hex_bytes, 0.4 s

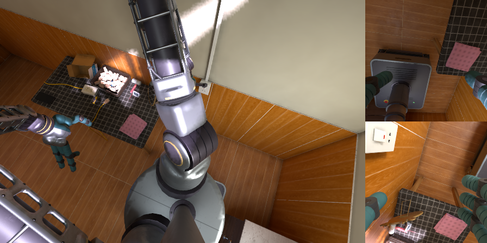R 13 1012 563, 3 99 13, -9 13 -99, 146, tips 0 -94 232, 37 81 234, 0 81 234, -37 81 234. L -563 1015 293, 17 99 3, 24 -7 97, 146, tips 0 94 232, 37 -162 209, 0 -81 235, -37 -162 209. Camera 1362, 0 93 36, 100 0 0

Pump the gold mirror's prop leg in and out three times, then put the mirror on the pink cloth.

6227E39219948104CF70E8008A07FA80073D7FF8007437FF8007447FF7837DF8066FB66465D6D980076C7FE8008008008008B0802800800800
